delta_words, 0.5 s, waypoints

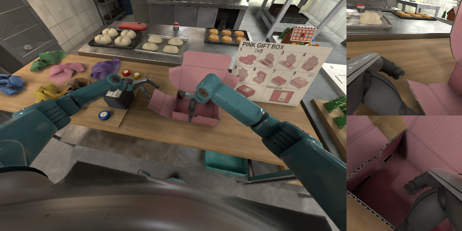R 92 502 348, -19 92 -34, 16 37 92, 96, tips 15 -13 123, 21 106 124, 4 106 125. L -113 498 496, 71 67 -21, -26 -3 -96, 96, tips 23 13 123, 21 -103 125, 4 -106 125. Base. Camera 542, 0 83 55, 100 0 0

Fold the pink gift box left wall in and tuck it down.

R right 3 down 15 near 3 tipnear 3 tipleft 1t500500500i500500500m499523494 L right 32 up 34 near 5 tipleft 4 close 1t496498500i501497499m500500500 B500500500
